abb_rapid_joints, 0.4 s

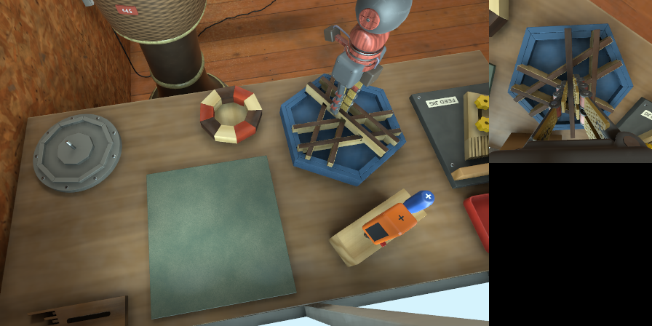R joints -56 48 39 44 1 49 7, 442 618 86, -1 1 -100, -74 67 2, 11. Torso joints 390. Camera 898 464 702, -40 -8 -91, -14 99 -2
MoveAbsJ [-55.9,47.7,38.7,43.8,1.4,49.3,7.3], vmax, fine, tool0;
g_MoveTo 11.1;
Set_torso [390.0];

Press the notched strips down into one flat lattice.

MoveAbsJ [-55.9,48.5,38.8,43.5,1.5,48.6,7.2], vmax, fine, tool0;
g_MoveTo 0.2;
